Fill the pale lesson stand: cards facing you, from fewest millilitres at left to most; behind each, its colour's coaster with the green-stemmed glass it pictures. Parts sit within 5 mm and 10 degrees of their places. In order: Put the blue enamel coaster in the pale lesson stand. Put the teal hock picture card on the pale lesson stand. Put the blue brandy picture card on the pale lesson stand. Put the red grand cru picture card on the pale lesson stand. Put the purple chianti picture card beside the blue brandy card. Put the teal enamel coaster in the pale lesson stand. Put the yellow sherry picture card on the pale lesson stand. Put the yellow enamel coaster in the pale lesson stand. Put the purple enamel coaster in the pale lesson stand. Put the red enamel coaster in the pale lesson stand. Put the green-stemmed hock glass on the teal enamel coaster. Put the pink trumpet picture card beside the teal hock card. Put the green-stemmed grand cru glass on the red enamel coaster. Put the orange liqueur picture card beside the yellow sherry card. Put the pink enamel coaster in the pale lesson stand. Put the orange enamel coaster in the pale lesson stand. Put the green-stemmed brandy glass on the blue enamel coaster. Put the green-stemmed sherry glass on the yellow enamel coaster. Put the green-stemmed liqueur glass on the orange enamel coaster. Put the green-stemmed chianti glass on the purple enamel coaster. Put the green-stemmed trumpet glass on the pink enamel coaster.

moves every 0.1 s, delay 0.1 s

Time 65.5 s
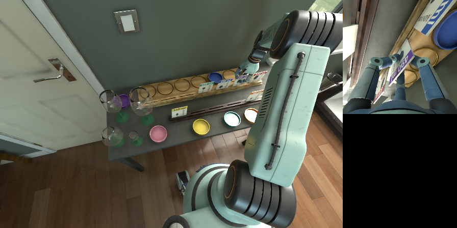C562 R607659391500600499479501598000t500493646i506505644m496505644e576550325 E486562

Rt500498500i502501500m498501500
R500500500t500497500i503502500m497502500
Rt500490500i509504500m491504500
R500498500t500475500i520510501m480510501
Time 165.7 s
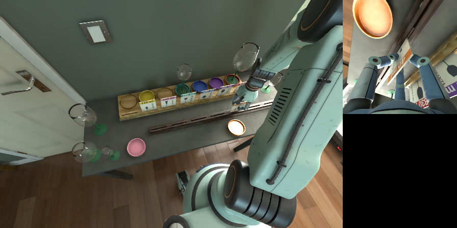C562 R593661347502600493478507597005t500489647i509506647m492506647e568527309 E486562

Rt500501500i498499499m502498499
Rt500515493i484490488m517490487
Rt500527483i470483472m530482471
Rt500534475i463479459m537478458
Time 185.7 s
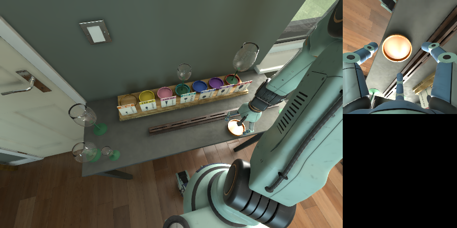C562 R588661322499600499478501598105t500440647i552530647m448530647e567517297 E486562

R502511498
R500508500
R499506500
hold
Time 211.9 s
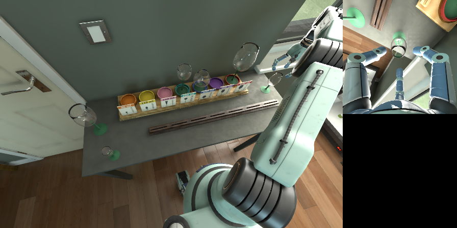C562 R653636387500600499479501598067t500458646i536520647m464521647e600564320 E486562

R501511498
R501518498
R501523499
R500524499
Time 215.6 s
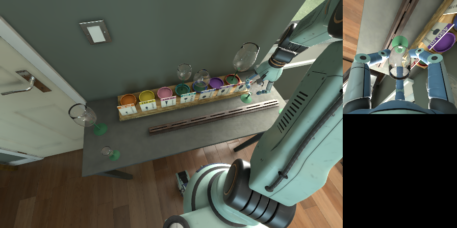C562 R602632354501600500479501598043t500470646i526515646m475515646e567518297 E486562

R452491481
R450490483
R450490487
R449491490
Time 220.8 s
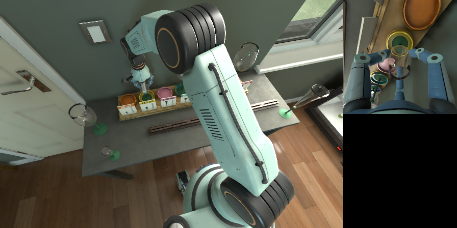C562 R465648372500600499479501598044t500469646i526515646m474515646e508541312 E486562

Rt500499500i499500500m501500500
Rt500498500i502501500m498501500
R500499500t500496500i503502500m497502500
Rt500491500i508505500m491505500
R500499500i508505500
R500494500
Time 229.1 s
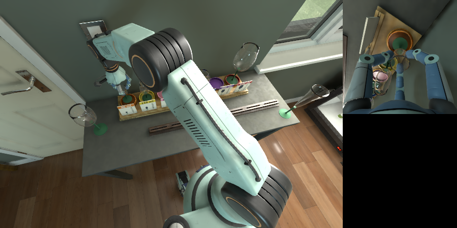C562 R437645366500600499479501598031t500477646i521511646m480512646e494550309 E486562

hold
R500501499500500499500
R500502499
R500503499
R501504499i485493494m514490493
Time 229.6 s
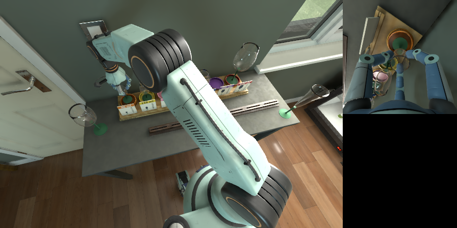C562 R437646366501600499479501598031t500477646i521511646m480512646e494551309 E486562

R501504499
R500504500
R500505500
R500505500
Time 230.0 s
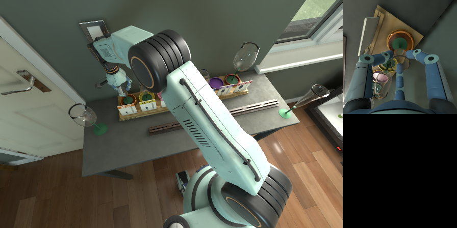C562 R438648366501600499479501598031t500477646i521512646m480512646e493552310 E486562

R500504500
R500504500
R500504500
R500505500
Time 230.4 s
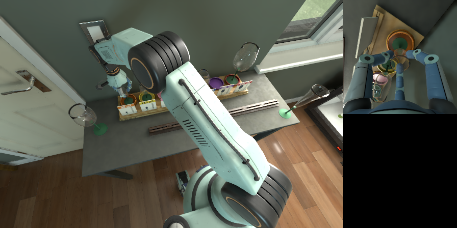C562 R437650366501600499479501598031t500477646i521512646m480512646e493552310 E486562

R500504500
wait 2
R500500500t500506498i492496497m507495497
Rt500499500i499500500m501500500
Rt500498500i502501500m498501500
R500500500t500496500i504502500m497502500
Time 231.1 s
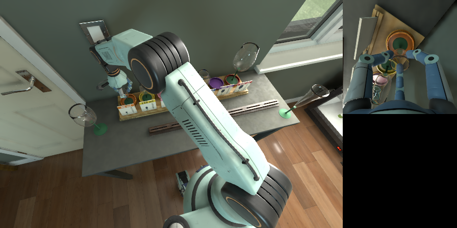C562 R437651366501600499479501598033t500476646i521512646m479512646e493553310 E486562

Rt500490500i509505500m491505500
R500498500t500478500i519511500m481511500
R500494500t500470500i527516500m473516500
R499488499i521512500m479512500
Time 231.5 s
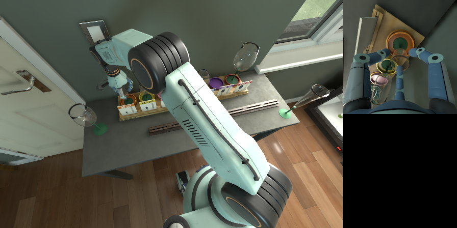C562 R438651366501600499479501598055t500463647i531518647m470517647e493553310 E486562

R497478496
R493468492
R486463483
R480462475
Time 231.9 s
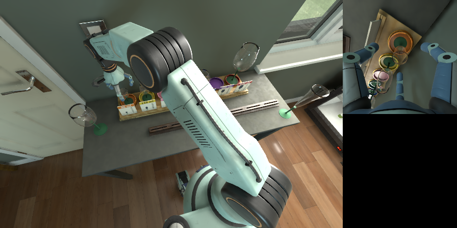C562 R436641364501600499479501598101t500441646i551529647m449529647e494549308 E486562

R475465470
R473469467
R472471466
R471472464
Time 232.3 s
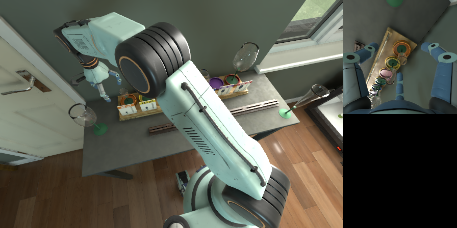C562 R424624350501600500479501598102t500441646i551529647m449529647e490542298 E486562

R470475463
R470477463499500501500
R471481464
R474487468
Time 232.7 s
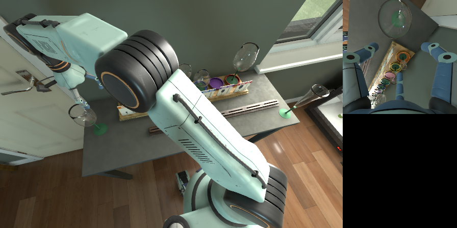C562 R412614336500600499479501598102t500441646i551529647m449529647e486542292 E486562

R479496475
R486505483
R494510492
R498510498
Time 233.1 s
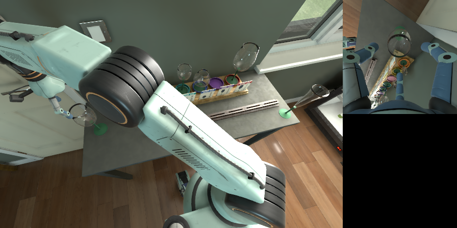C562 R403612325500600499479501598102t500441646i551529647m449529647e480545287 E486562

R500508500
R500506500
R500503500
hold
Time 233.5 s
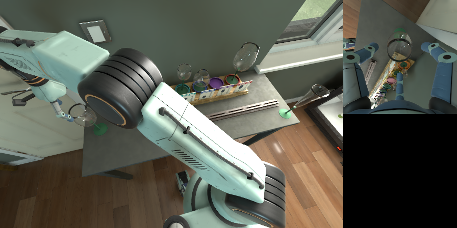C562 R402616324500600499479501598102t500441646i551529647m449529647e480546287 E486562

hold
R501507500
R501514500
R500521500
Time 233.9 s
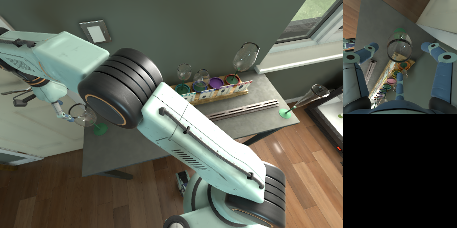C562 R402617324500600499479501598102t500441646i551529647m449529647e480546287 E486562

R500527500
R500529500
R500528501
R500523501
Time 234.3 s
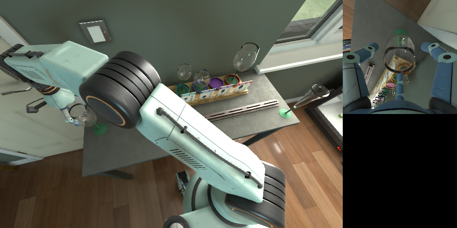C562 R402628324500600499479501598102t500441646i551529647m449529647e479548288 E486562

R500517500
R501512499
R500508500
hold
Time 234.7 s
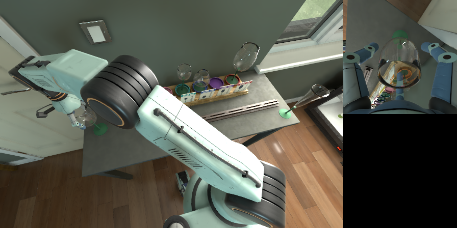C562 R403636324500600499479501598102t500441646i551529647m449529647e478550289 E486562

R500501500
hold
hold
Rt500509500i495497500m505497500
Rt500515500i490494500m510494500
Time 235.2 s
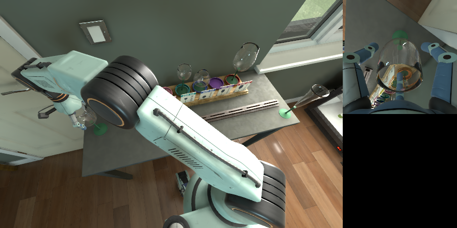C562 R402637324500600499479501598102t500441646i551529647m449529647e478550289 E486562

Rt500512500i490494500m510494500
Ri490494500m510494500
Rt500499500i499500500m501500500
Rt500505499i493496499m506497499
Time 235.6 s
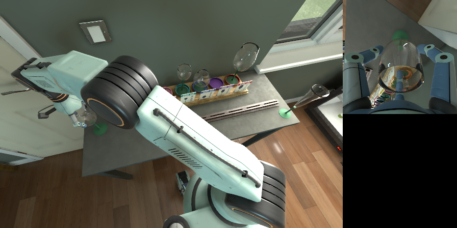C562 R402637324500600499479501598081t500453647i543524647m458524647e478550289 E486562

Rt500511498i486493498m512494498
Rt500514498i482490497m517491497
R500498500m516491497
R500493500
R500485500
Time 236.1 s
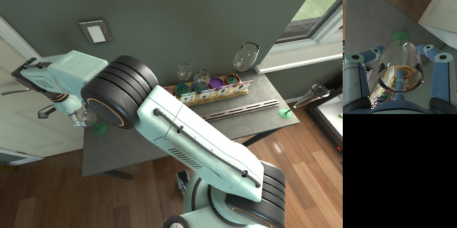C562 R403637324500600499479501598078t500454646i542524647m459523647e478550289 E486562

R503474501i484490497
R506464502
R515457505500499500500
R523454508
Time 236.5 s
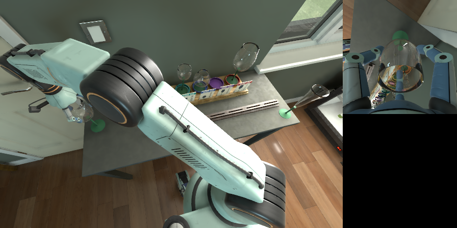C562 R405624325500600499478501598078t500454646i542524647m459523647e480546288 E486562

R532458510
R538464512500499499500
R543471514
R546477515
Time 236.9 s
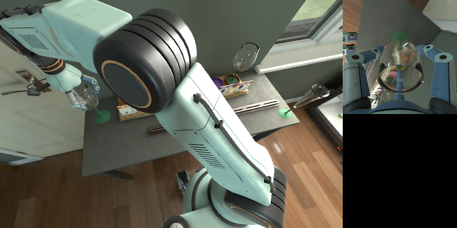C562 R422606330500600499477501597078t500454646i542524647m459523647e496529287 E486562

R549482516500499500500
R550486516
R551489517500499499500
R551491517500498499500
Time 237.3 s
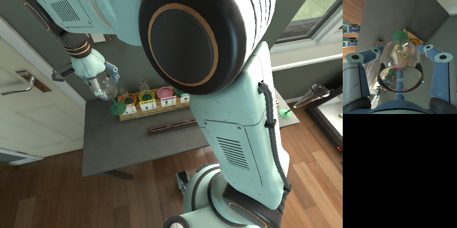C562 R444599337499600499475501597078t500454646i542524647m459523647e511518285 E486562

R552494517
R552496517500499499500
R552497517500499499500
R551498517500498499500
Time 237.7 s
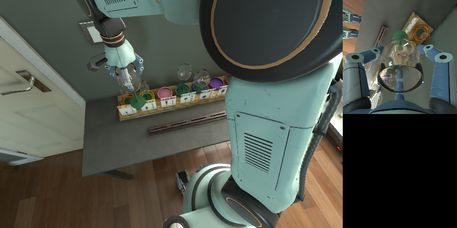C562 R464598343500600499474501596078t500454646i542524647m459523647e521513284 E486562

R552500517i484489497m515490497
R552500516500498499500
R552500517
R552500517500499499500
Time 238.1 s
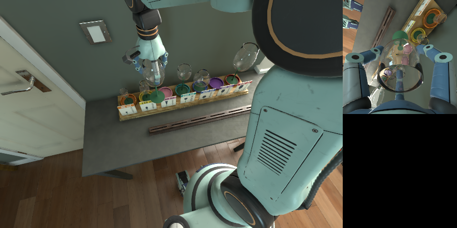C562 R490598350500600499471501596078t500454646i542523647m459523647e533509281 E486562

R552500517500498499500
R552501517500498499500
R552500517500498499500
R552500517
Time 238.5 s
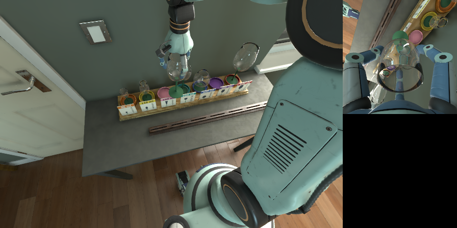C562 R510598356500600499468501595078t500454646i542523647m459523647e538508280 E486562

R552501517500499499500
R552501517500498499500
R552500517
R551500517500499499500
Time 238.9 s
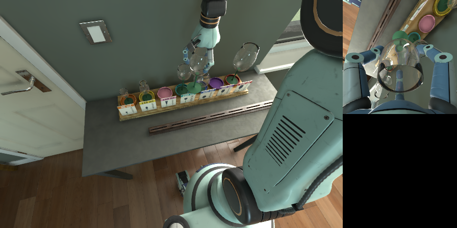C562 R533598363500600498466502594078t500454646i542523647m459523647e543508282 E486562

R551500517501499499500
R552501518501499499500
R551501520500499499500
R549502522500499499500
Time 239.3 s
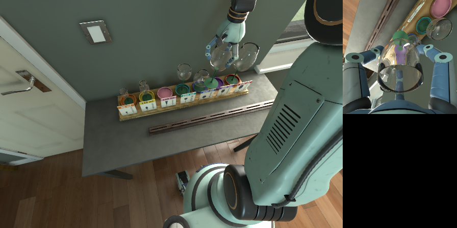C562 R556599370500600499464501593078t500454646i542523647m459523647e548510287 E486562

R544502527
R538502530500499499500
R523504532
R508507531
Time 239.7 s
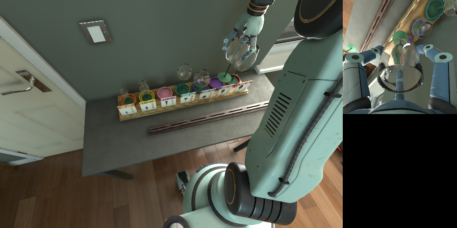C562 R575600382501600498463502593078t500454646i542523647m459523647e555517299 E486562

R498516529501500500500i485489497
R495526525501499500500
R495537518
R497542511
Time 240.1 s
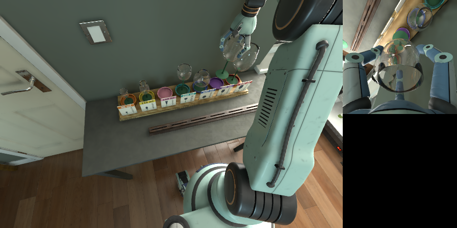C562 R575609394501600498462502592078t500454646i542523647m459523647e557526311 E486562

R498536505
R499527502
R500518500
R500513499
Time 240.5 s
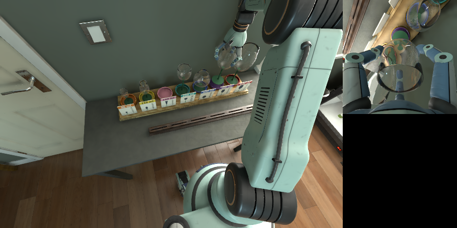C562 R574623396501600498462502592078t500454647i542523647m459523647e558532316 E486562

R500509499
R500505500
R500502500
hold
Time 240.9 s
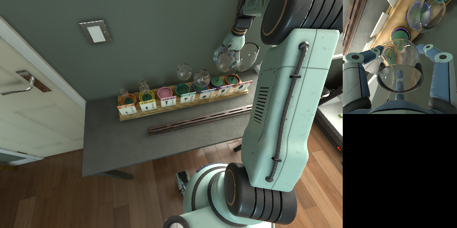C562 R574627396501600499462502592078t500454647i542523647m459523647e558533317 E486562

hold
R500500500
R500501500
R500503500
R500503500500500501500
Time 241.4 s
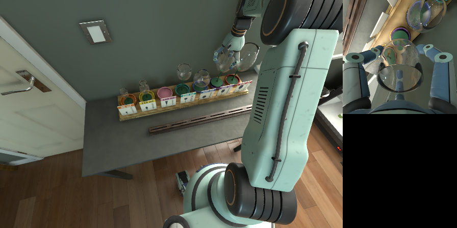C562 R574627396501600499462502592078t500454647i542523647m459523647e558533317 E486562

R500503500
R501503500
R500504499
R500504500
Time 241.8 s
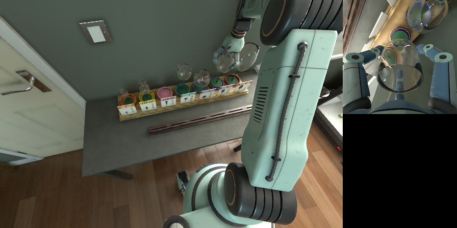C562 R574629396500600499462501592078t500454647i542523647m459523647e558534318 E486562

R500505500
R500505500
R500504500
R500504500i485489497m514490497
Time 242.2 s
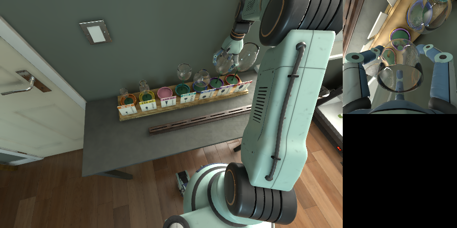C562 R574631396500600499462501592078t500454647i542523647m459523647e558534318 E486562

R500504500
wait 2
Rt500507499i492494499m507495499
Rt500501500i500500501m500500501
R500501500t500498500i502501500m498501500
Rt500496500i503502500m497502500
Rt500489500i508505500m491505500
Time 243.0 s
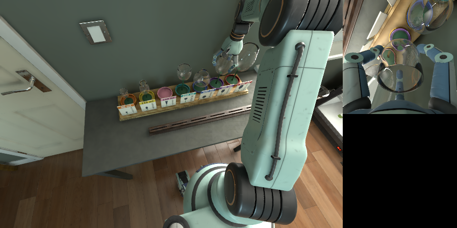C562 R574632396500600499462501592082t500452647i544524647m457524647e558535319 E486562

R500499500t500488500i509506500m490506500
R500494500t500492500i505504500m493504500
R500488500t500498500
R500478500m500501500
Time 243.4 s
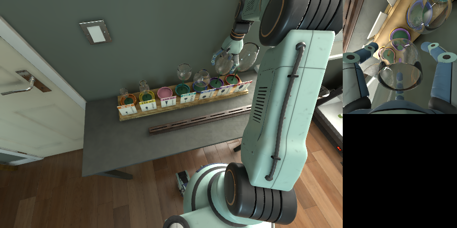C562 R574630396500600499462501592103t500440647i552529647m448529647e558534318 E486562

R500468500
R502458498
R506451497
R513451493500501500500
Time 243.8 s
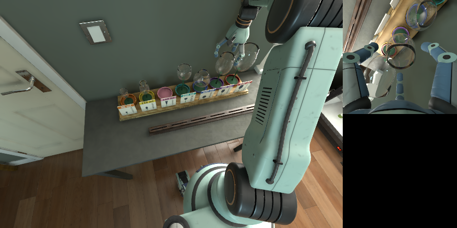C562 R575615395500600499462501592103t500441647i552529647m449530647e558530315 E486562

R520455489
R529463485500502500500
R537472481
R542481478499502500500
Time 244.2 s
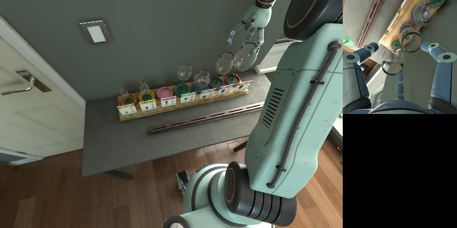C562 R585597390500600499464500593103t500441647i552529647m449530647e560524308 E486562

R544489477499502500500
R546495476500503499500
R546500475500503499500
R546504475500503499500
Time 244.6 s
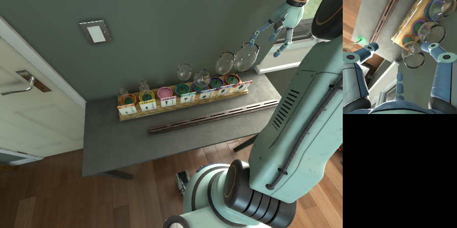C562 R604593379500600499467501595103t500441647i552529647m449530647e566521302 E486562

R546507475499503500500
R545508476499503500500
R545509477500503499500
R546510476500503499500
